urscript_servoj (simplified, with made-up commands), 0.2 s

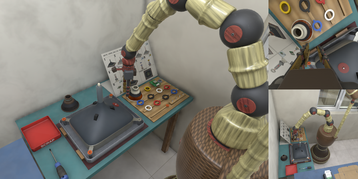R joints 8 32 33 82 1 32 124, 631 -84 93, 1 1 -100, -73 68 0, 32. Torso joints 227. Base. Camera 81 609 834, 45 -63 -63, -79 -61 5
servoj([0.1441, 0.5537, 0.5843, 1.4255, 0.0169, 0.5624, 2.1605])
rq_move(194)
set_torso([0.227])
set_base([0.000, 0.000, 0.0000])

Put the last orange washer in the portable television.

servoj([0.2096, 0.4706, 0.6361, 1.5320, 0.0044, 0.4890, 1.9777])
rq_move(191)
